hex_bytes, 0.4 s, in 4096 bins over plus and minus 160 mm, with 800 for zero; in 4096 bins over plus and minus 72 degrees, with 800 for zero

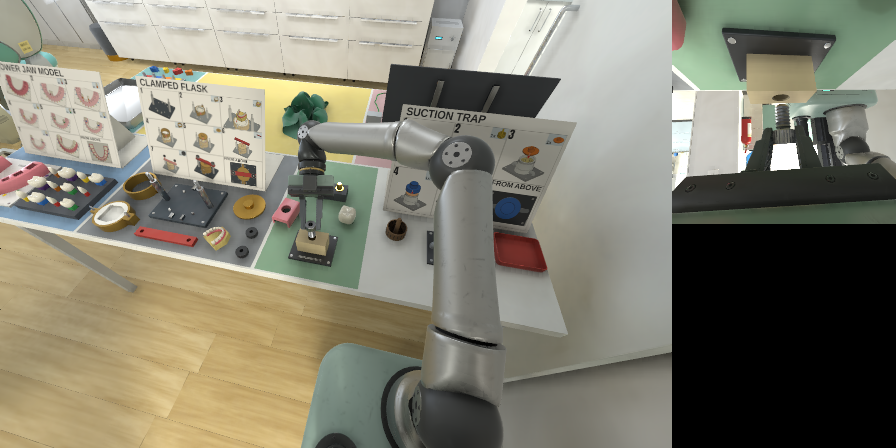R -62 497 372, -1 55 -83, 100 0 -2, 26. Camera 605, 0 80 60, 100 0 0

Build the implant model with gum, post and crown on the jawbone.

84180282B80080E7FFE3A
